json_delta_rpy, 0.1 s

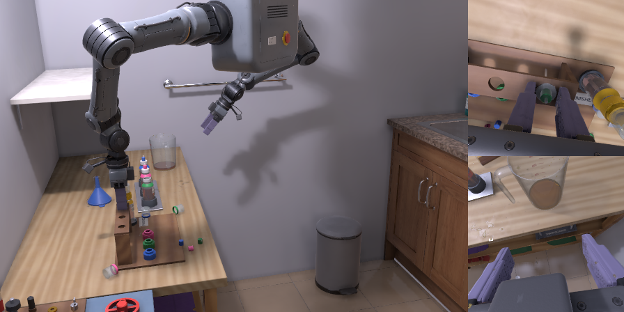R 404 -240 173, 48 43 -76, 67 -74 0, 94. L 208 465 126, 0 0 -100, 71 -71 0, 29. Base. Camera -843 1400 717, 53 -79 -31, -84 -55 -3

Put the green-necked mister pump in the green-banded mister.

{"left": {"grip": 0.28}}
